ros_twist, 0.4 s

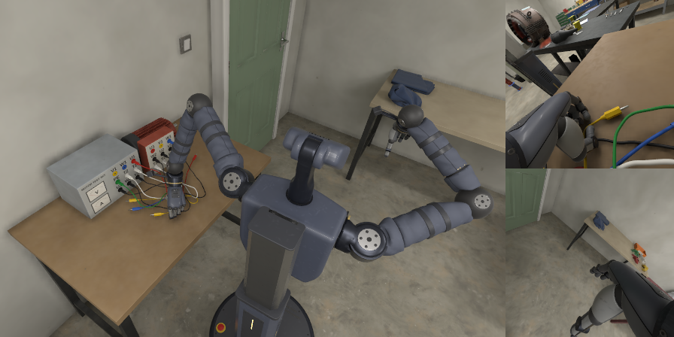R 506 -186 397, 0 0 -100, 100 0 0, 96, tips 15 -12 123, 21 106 124, 4 106 125, -13 107 122, -28 104 102. L 32 536 -4, -15 14 -98, 67 74 0, 3, tips 17 -33 106, 18 -61 108, 6 -43 74, -10 -40 66, -22 -39 59. Base. Camera -583 -149 1107, 66 32 -68, 49 -87 7

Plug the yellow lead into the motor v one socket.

right_twist: {linear: {x: 0.000, y: 0.000, z: 0.000}, angular: {x: 0.00, y: 0.00, z: 0.00}}
right_gripper: {position: 0.096}
right_thumb: {thumb_x: 0.000, thumb_y: 0.000, thumb_z: 0.000}
right_index: {index_x: 0.000, index_y: 0.000, index_z: 0.000}
right_middle: {middle_x: 0.000, middle_y: 0.000, middle_z: 0.000}
right_ring: {ring_x: 0.000, ring_y: 0.000, ring_z: 0.000}
right_little: {little_x: 0.000, little_y: 0.000, little_z: 0.000}
left_twist: {linear: {x: -0.022, y: 0.033, z: 0.000}, angular: {x: -0.01, y: -0.01, z: -0.19}}
left_gripper: {position: 0.004}
left_thumb: {thumb_x: 0.003, thumb_y: 0.000, thumb_z: 0.002}
left_index: {index_x: 0.000, index_y: -0.003, index_z: 0.001}
left_middle: {middle_x: 0.000, middle_y: 0.000, middle_z: 0.000}
left_ring: {ring_x: 0.000, ring_y: 0.000, ring_z: 0.000}
left_little: {little_x: 0.000, little_y: 0.000, little_z: 0.000}
cmd_vel: {linear: {x: 0.000, y: 0.000}, angular: {z: 0.000}}
